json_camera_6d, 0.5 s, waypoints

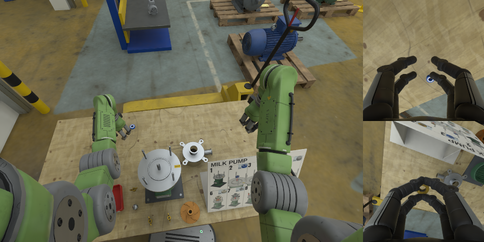R 276 22 696, 0 56 83, -88 39 -26, 0, tips 20 -3 146, 18 5 147, -18 0 145, -18 -6 146. L -328 70 935, 0 56 83, -89 -38 26, 27, tips 19 22 146, 18 -21 146, -18 -22 146, -18 22 146. Base. Head 6 56. Camera 1654, 0 -56 -83
{"right": {"position": [0.276, 0.022, 0.696], "rotation": [0.472, 0.731, -0.493, -0.882, 0.392, -0.262], "gripper": 0.000, "thumb": [0.020, -0.003, 0.146], "index": [0.018, 0.005, 0.147], "middle": [-0.018, 0.000, 0.145], "ring": [-0.018, -0.006, 0.146]}, "left": {"position": [-0.328, 0.070, 0.935], "rotation": [-0.465, 0.732, -0.498, -0.885, -0.383, 0.263], "gripper": 0.027, "thumb": [0.019, 0.022, 0.146], "index": [0.018, -0.021, 0.146], "middle": [-0.018, -0.022, 0.146], "ring": [-0.018, 0.022, 0.146]}, "base": [0.000, 0.000, 0.000], "head": [0.097, 0.975]}

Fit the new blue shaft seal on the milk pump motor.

{"right": {"position": [0.276, 0.022, 0.696], "rotation": [0.472, 0.732, -0.492, -0.882, 0.392, -0.263], "gripper": 0.000, "thumb": [0.018, 0.001, 0.145], "index": [0.018, -0.004, 0.143], "middle": [-0.018, -0.005, 0.143], "ring": [-0.018, 0.001, 0.143]}, "left": {"position": [-0.328, 0.070, 0.935], "rotation": [-0.465, 0.733, -0.497, -0.885, -0.384, 0.262], "gripper": 0.028, "thumb": [0.019, 0.022, 0.146], "index": [0.018, -0.021, 0.146], "middle": [-0.018, -0.022, 0.146], "ring": [-0.018, 0.021, 0.146]}, "base": [0.074, 0.019, -0.172], "head": [0.096, 0.975]}
